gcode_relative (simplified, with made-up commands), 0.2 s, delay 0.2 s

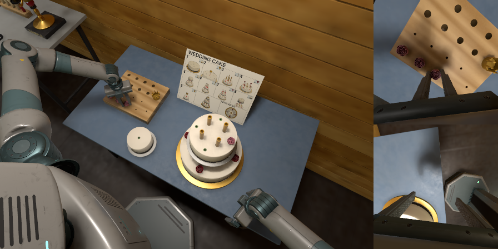R 425 -239 152, 0 14 -99, -100 1 0, 128. L 446 555 69, 0 0 -100, 86 -50 0, 30. Base. Camera 231 -172 1116, 30 33 -90, 69 -72 -3

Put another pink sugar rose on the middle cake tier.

T2 G91 G1 X1.3 Y-23.9 Z37.0 A0.0 B-0.2 C-1.7 S26.1
